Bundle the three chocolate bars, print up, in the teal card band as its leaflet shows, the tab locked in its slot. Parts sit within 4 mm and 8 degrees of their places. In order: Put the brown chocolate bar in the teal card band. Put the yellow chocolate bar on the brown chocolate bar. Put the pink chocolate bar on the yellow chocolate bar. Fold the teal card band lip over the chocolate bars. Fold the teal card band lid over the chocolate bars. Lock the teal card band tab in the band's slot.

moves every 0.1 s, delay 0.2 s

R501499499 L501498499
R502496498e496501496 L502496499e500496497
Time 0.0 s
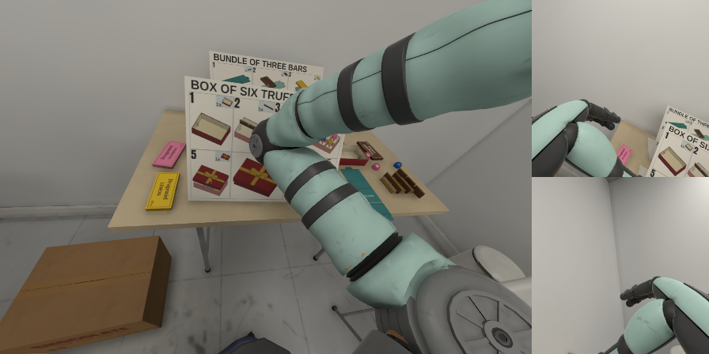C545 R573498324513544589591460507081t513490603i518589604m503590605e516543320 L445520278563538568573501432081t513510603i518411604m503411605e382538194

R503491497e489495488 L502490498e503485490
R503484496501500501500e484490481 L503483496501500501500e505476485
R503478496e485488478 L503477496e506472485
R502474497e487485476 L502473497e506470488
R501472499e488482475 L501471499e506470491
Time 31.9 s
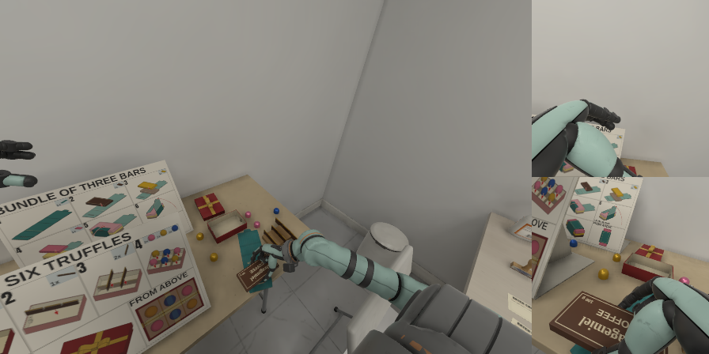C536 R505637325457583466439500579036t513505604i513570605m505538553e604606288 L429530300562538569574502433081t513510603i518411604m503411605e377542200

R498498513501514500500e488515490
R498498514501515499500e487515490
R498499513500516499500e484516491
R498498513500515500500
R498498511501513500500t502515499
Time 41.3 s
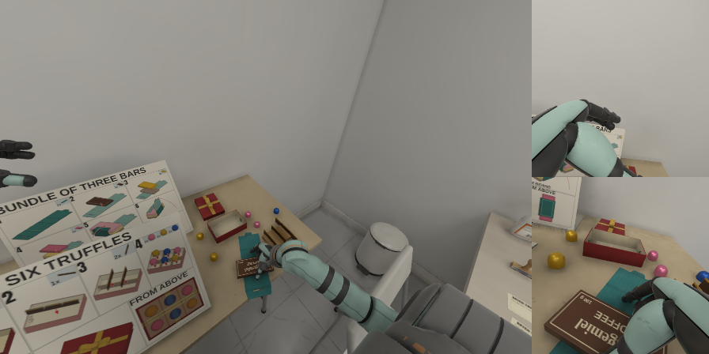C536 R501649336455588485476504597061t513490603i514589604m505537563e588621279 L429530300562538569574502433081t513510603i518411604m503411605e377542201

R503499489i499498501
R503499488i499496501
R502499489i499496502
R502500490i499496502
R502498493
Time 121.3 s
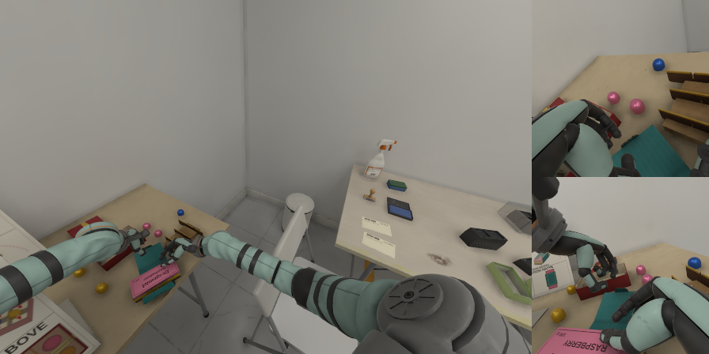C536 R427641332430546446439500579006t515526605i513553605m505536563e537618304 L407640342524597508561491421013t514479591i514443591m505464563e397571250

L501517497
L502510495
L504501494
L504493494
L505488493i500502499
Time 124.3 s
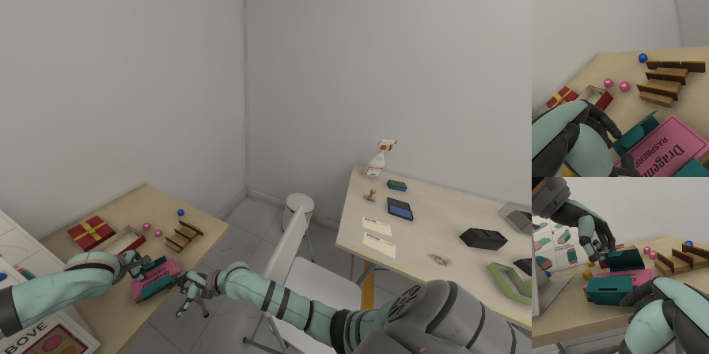C536 R446646307432551448439500579049t512497604i513581606m505536563e558628284 L422634319523597508561492421013t514479591i514443591m505463563e387567237

Ri500502499 L507504490
L507505491i500500501
Ri500502500 L506505493
Ri500502500 L505504494
hold
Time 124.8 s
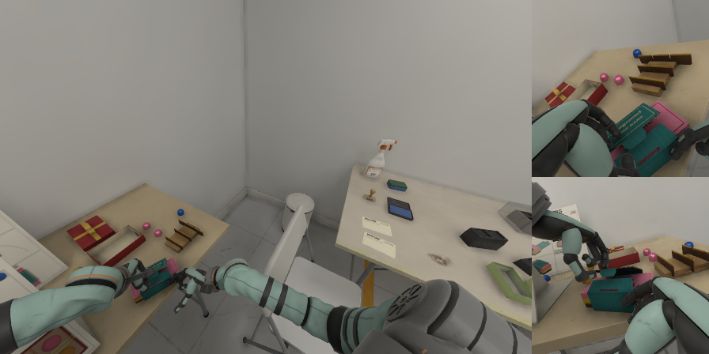C536 R444645308431550447439500579049t512497604i513581605m505536563e557627285 L426637314523597508561492421013t514479591i514443591m504463563e387569235

Li499499500
hold
hold
L501502498
R501499499 L502504498
L502504498
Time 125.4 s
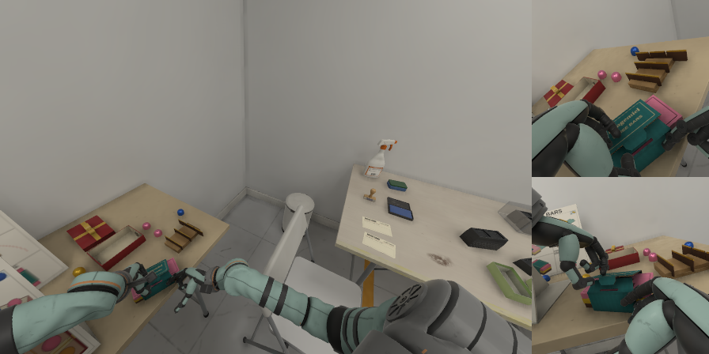C536 R444645308431550447439500579049t512497604i513582605m505536563e557627285 L427638313524597508561492421014t514479591i514442592m504463563e387570235

L502503498
L502502498
L501501499i500501500
Ri500501500 L501501499
R500498500 L501502499
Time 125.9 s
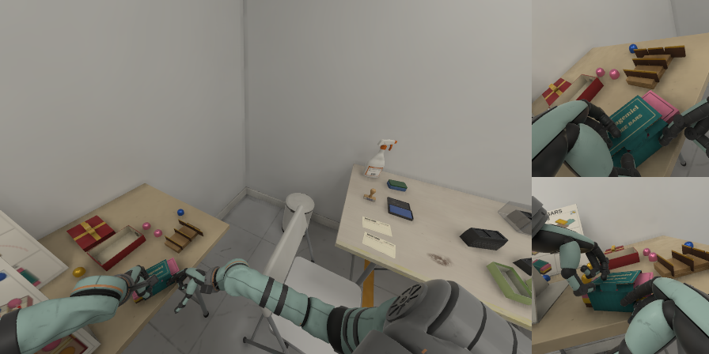C536 R444645308431550447439500579049t512497604i513582605m505536563e557627285 L428640312523597508561492421014t514479591i514442592m504463563e387572235

L501502499
R499498500 L501503499
L501503499
Ri501502500 L501504499
R500499501 L501504499i499498503
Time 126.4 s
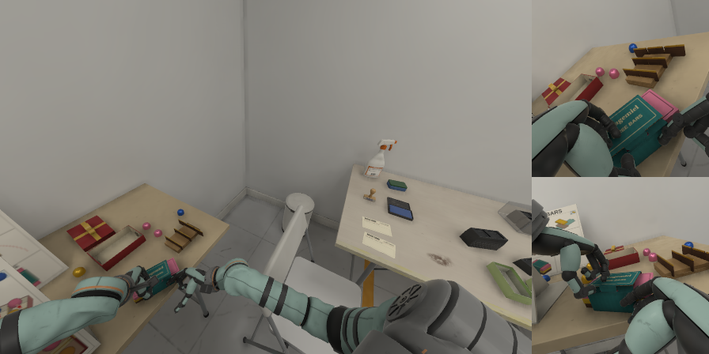C536 R444645308431550447439500579049t512497604i512581606m505536563e557627285 L427641312523597508561492421013t514479591i515444590m504463563e387573235

L501504499i499496504
hold
R500498500i500503499 Li498495505
Ri500504499 Li498494505
hold
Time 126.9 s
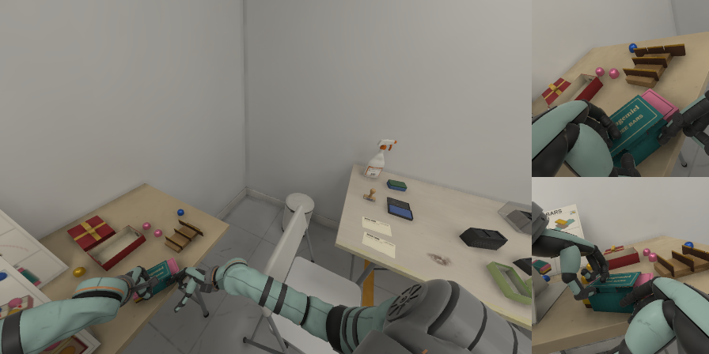C536 R444645309431550447439500579048t512497604i513580606m505536563e556627286 L427641312523597509561493421012t514479591i515445589m504463563e387573235

Li498493505
L501503499i498492506
Ri500504499 L501500498
R500499500 L501500499i498491506
L501500499
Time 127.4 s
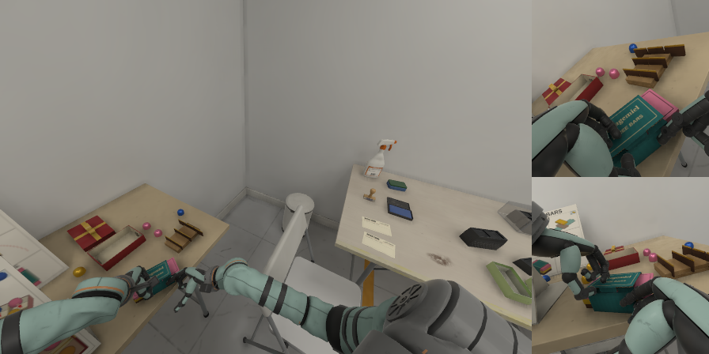C536 R444645309431550447439500579049t512497604i513581606m505536563e556627286 L427641312523597509561493421012t514479591i515445590m504463563e387573235

R501499499
Li498493503
R501499499i500503499 L501502499i499495502
Li499497501m501500500
L501503499i499500500
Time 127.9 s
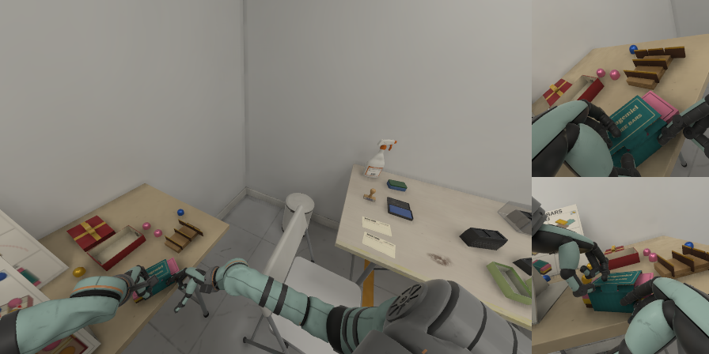C536 R444645309431550447439500579049t512497604i513582605m505536563e557627286 L427640312523597509561493421015t514479591i513439594m504463563e387572235

Ri499502499 L501503499i500502499
L501503498i500503499
R500499500i499502499 L501503498i500504499
L501503499i500504500
R499499501 L501504499i500504500
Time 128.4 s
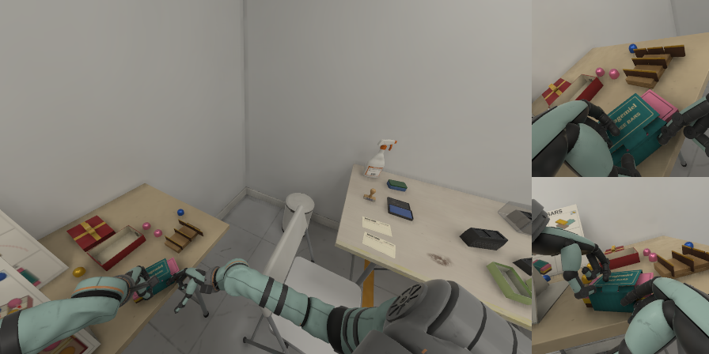C536 R444645308431550447439500579049t512497604i513582605m505536563e557628285 L428641312523597508561492421016t514479591i513438593m505463563e387573234

L501504498i500504500
R499499501 L502504498
Li500503501
hold
hold
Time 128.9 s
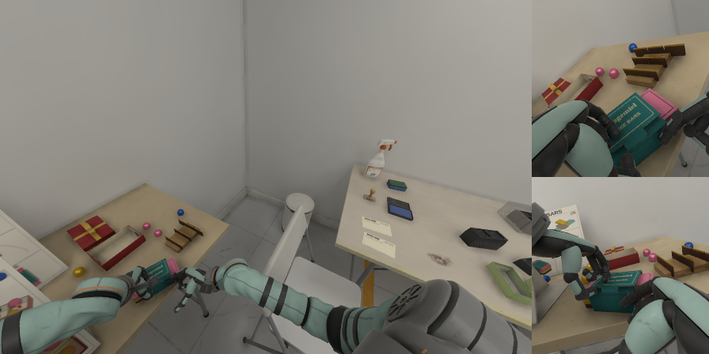C536 R444645309431550447439500579048t512497604i512580605m505536563e557627286 L427642312523597509561493421014t514479591i514442591m505463563e387573235

Ri500505499
hold
hold
Ri500505499 L502503497
L503502497
Ri500506499 L503502496
Li499500502
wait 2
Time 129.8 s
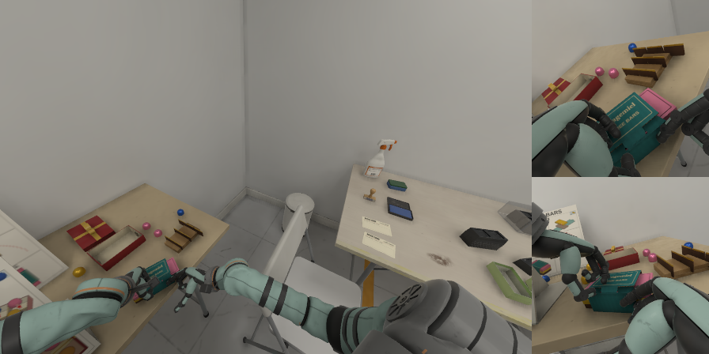C536 R444645309431550447439500579049t512497604i513581605m505536563e557627285 L428642312523597509561492421013t514479591i514443591m505463563e387573234

L502503498
hold
Li499500503
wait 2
L501502498i499499502
Ri499506498 L501501499
L500500499
L500499499
L501499499
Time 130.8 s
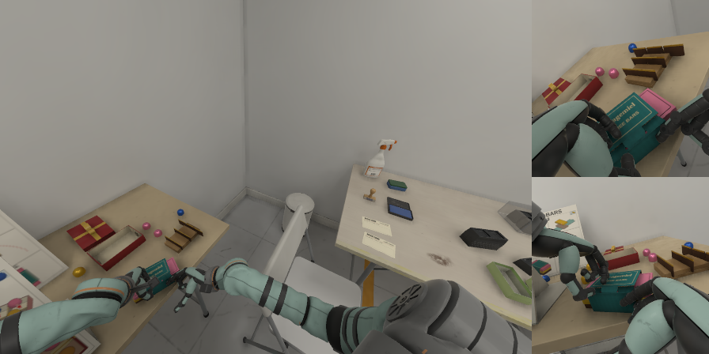C536 R444645309431550447439500579049t512497604i513581605m505536563e557627286 L428641312523597508561492421013t514479591i514443592m505463563e387573234

Ri500504499 L502499498
L502499498
R501499499i500503499 L502499498i500500499
L502499497
L502499497
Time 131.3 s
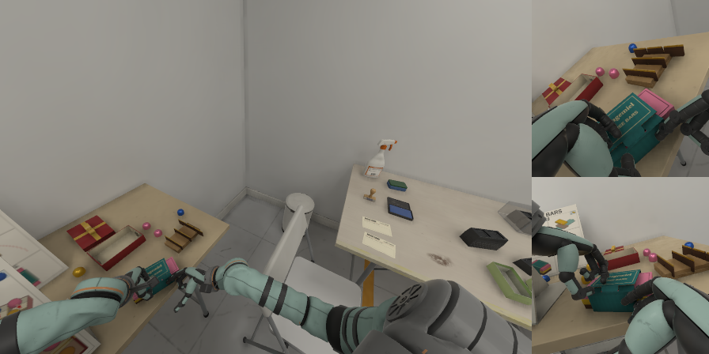C536 R444645309431550447439500579050t512497604i512584605m505536563e557627285 L428641311523597508561492421014t514479591i514442593m505463563e387573234

Ri500501500 L502498498
L502498498
Ri500500501
Ri500499500
hold
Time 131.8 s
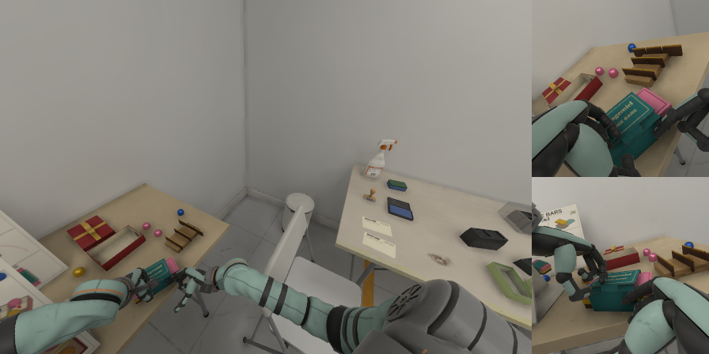C536 R444645308431550447439500579050t512497604i513584605m505536563e557627285 L429640310524597508561492421014t514479591i514442592m505463563e387573234

Ri500498500
hold
R500498499 L501499500i500501499
R499498498 L501499501
R499499497 L500499503
R499499497 L500499504
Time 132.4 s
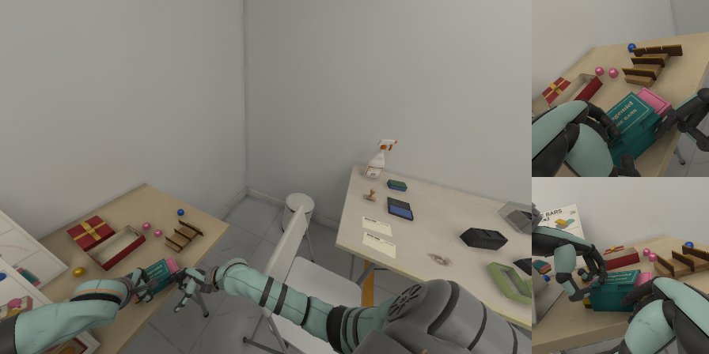C536 R444645308431550447439500579049t512497604i513582605m505536563e557627285 L429641310524597508561492421014t514479591i514442592m505463563e387573234

R498499498 L500499505499500500500
R498499498 L499499505498500499500
R499499498 L499499505498500498500i500499501
R499498498 L499499505497500498500
R499498498 L499499504495500496500e503492509
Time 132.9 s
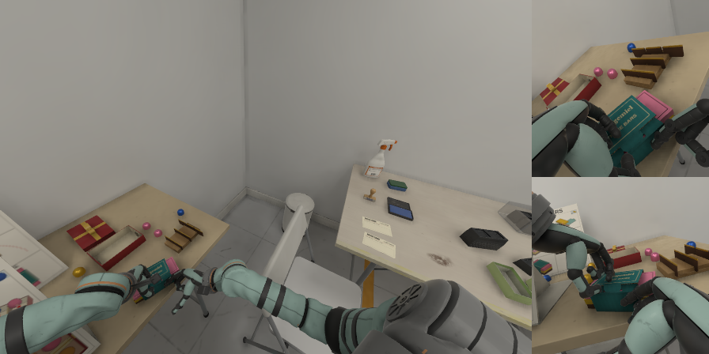C536 R443645307431550447439500579049t512497604i513582605m505536563e556628284 L428641313524597506561490421013t514479591i514443591m505463563e388572236

L500498503494500495500
R500499499 L500498502494500495500
L501498501494500496500
hold
R500498500 L501498500499500499500i499498501
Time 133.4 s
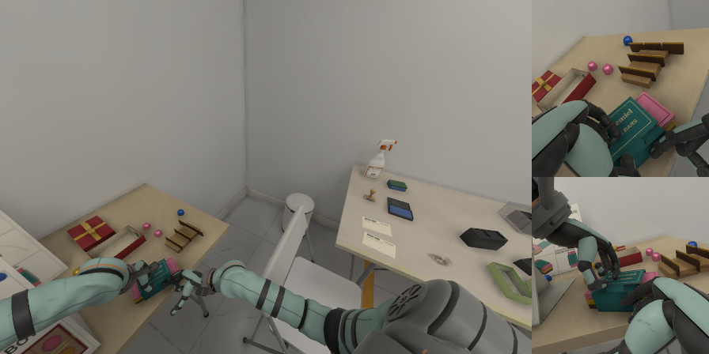C536 R442645307431550447439500579049t512497604i513582605m505536563e555628284 L428641315531595498560478423013t514479591i514443591m505463563e389569239

hold
L500499499
hold
hold
R500499500 L501500498
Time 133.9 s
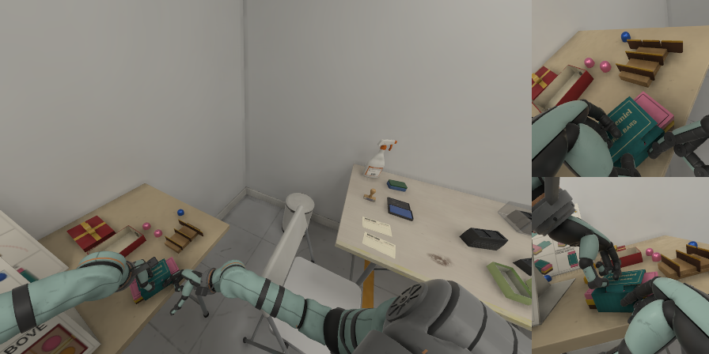C536 R442645307431550447439500579049t512497604i513582605m505536563e555628284 L428640315534594495559475424014t514479591i514442592m505463563e389568240

L502501498
R500499500 L502501498
L502501498
R499499500 L502501498
L501501498i499500500
R500498500 L501501498
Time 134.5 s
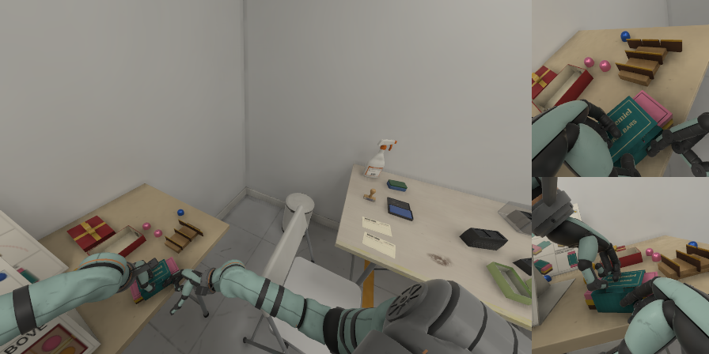C536 R442645307431550447439500579049t512497604i513581606m505536563e555628285 L428641315533594495559475424014t514479591i514442592m505463563e389569240

hold
Ri500502499 L502501498i500500501
Ri500503499 L502502497
hold
hold
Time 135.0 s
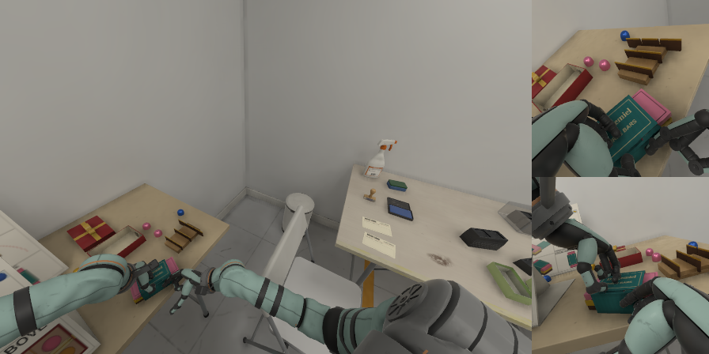C536 R442645308431550447439500579048t512497604i512579605m505536563e554628285 L429641314533594495559475424014t514479591i514442591m505463563e389569239

R509497495i501504499 L500493498501500501500t500502500i499498501
R518493492t500494500i501510498 L498483496503500502500t499508500i498491501
R524486495503500497500t500492499 L495474491506500504500t499512501i498487501
R527479499505500494500 L492470486508500506500t499515507i499484507
R530474503506500492500i500501500 L490468483509500508500t500515512i500484513
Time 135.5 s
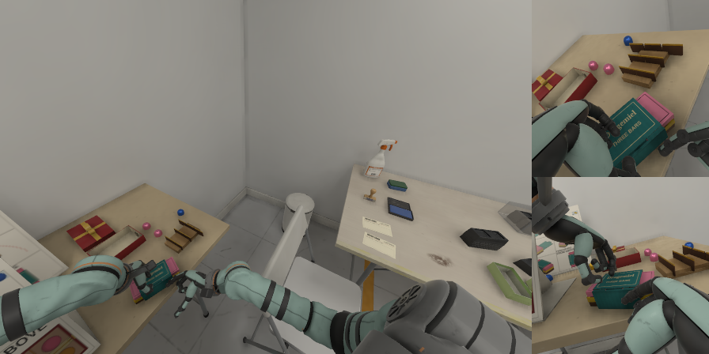C536 R447643305432551448439500579056t512493604i513587604m505536563e558628282 L428637313531595498560479423021t513484591i513437592m505463563e388568238

R531472506507499491500 L490468483509500508500t502517511i501485510
R524477506506499492500 L492475487507500506500t501515505i501490503
R516485504504500495500 L494485491505500503500t499509501i500495500
R508492502502500497500 L497493496502500502500
L500497498
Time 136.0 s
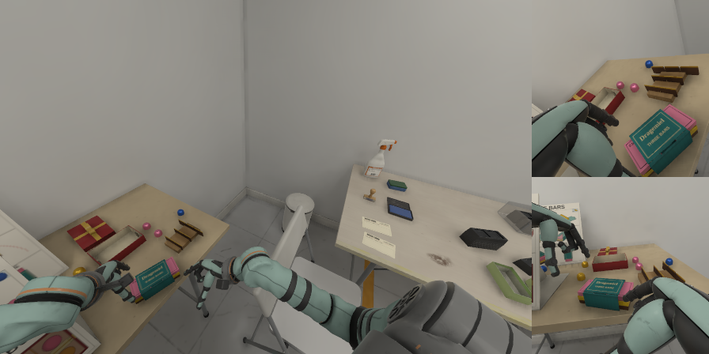C536 R461631308440565454439499579061t512489603i513590604m505536563e568626285 L422622306519597514561499421058t514508604i513413604m505463563e381560227

hold
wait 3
L501498499
R501499500
hold
hold
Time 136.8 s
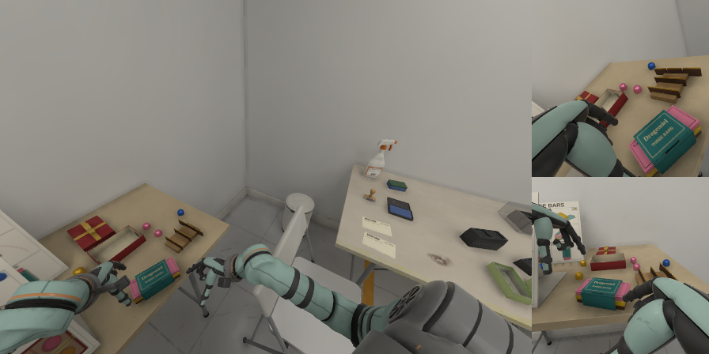C536 R462630309441567455439500579061t512489603i513589604m505536563e569626286 L422621305518597514561500421060t512510603i513411604m505463563e381559226

hold
hold
hold
hold
hold
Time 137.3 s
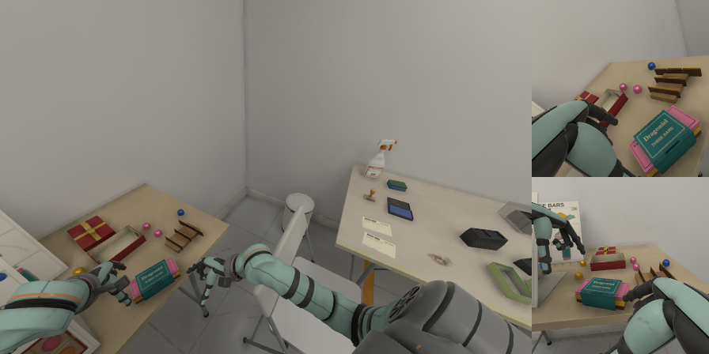C536 R463631309441567455439500579061t512489603i513589604m505536563e569626286 L422621305518597514561500421060t512510603i513411604m505463563e381559226

hold
hold
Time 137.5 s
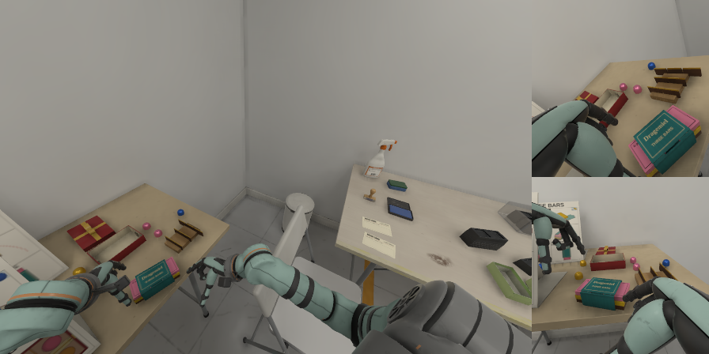C536 R463631309441567455439500579061t512489603i513589604m505536563e569626286 L422621305518597514561500421060t512510603i513411604m505463563e381559226

hold
hold
hold
hold
hold
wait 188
done
